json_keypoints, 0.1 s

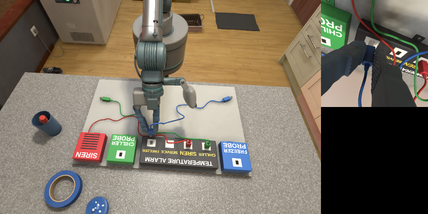R 716 118 1010, 48 10 -87, -22 97 -1, 15. Base. Camera 974 191 1574, -53 -10 -85, -20 98 1
{"arm": {"points": [658.3, 105.7, 1114.4, 720.1, 100.6, 1010.2, 712.3, 134.5, 1009.7]}, "base": [0.0, 0.0, 0.000]}

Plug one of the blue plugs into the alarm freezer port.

{"arm": {"points": [673.3, 107.4, 1110.4, 736.2, 112.7, 1007.9, 732.6, 132.4, 1008.6]}, "base": [0.0, -0.1, 0.000]}
